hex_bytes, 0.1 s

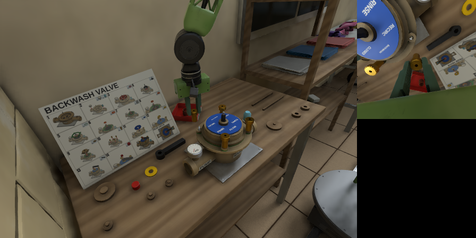R 16 385 577, 0 100 0, -96 0 -28, 26. Base. Camera 529, -6 57 82, 99 11 0

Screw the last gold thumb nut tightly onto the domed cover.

8648157AD8007FC628CF5800800800
